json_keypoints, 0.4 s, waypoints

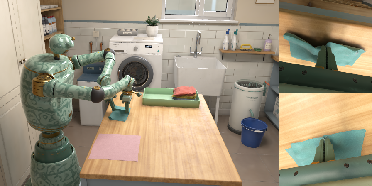R 551 0 30, -2 1 -100, -8 -100 0, 3. L 457 13 34, 30 -4 -95, 10 100 -1, 2. Base. Camera 703 -1603 778, -4 93 -36, 100 5 1
{"right": {"points": [553.5, -1.2, 150.0, 551.6, 11.0, 30.1, 549.8, -11.7, 30.0]}, "left": {"points": [421.7, 17.3, 148.5, 458.5, 24.0, 34.0, 456.4, 2.2, 34.2]}, "base": [0.0, 0.0, 0.000]}

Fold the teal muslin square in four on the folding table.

{"right": {"points": [557.8, -1.3, 162.1, 553.3, 12.0, 42.2, 551.3, -13.0, 42.2]}, "left": {"points": [424.2, 17.4, 160.1, 458.0, 23.0, 44.6, 456.1, 3.1, 44.8]}, "base": [0.0, -0.2, 0.000]}
